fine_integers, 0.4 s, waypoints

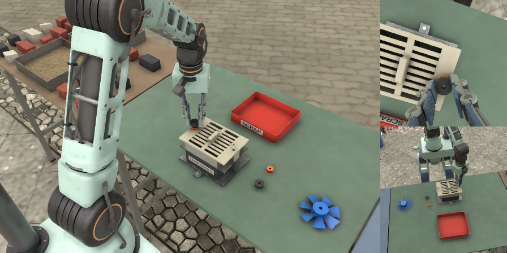R 464 125 134, 0 0 -100, -55 83 0, 25. Base. Camera -88 -404 812, 52 52 -68, 67 -74 -6
46393,12543,13351,9064,-30069,-13,2489,0,0,0

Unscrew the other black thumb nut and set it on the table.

46388,12554,13245,21766,-22561,-157,1698,-4,-5,0
